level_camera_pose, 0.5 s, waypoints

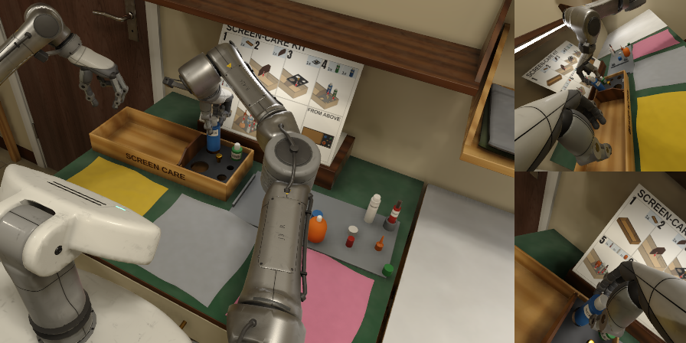R -64 665 958, 1 100 0, 39 0 92, 31, tips 15 26 134, 26 73 136, 7 73 135, -11 46 61. L -349 610 948, 0 100 -1, -99 0 -12, 35, tips 14 -25 134, 25 -76 135, 7 -76 135, -11 -43 71. Base. Camera 800, 6 65 76, 100 -9 0
R484666490501600500539500592031t500500500i500500500m500500500r500500500 L413653487500600499401500488035t500500500i500500500m500500500r500500500 B500500500

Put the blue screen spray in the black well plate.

R484668490499600502539499592016t502517496i498490498m500494498r500499500
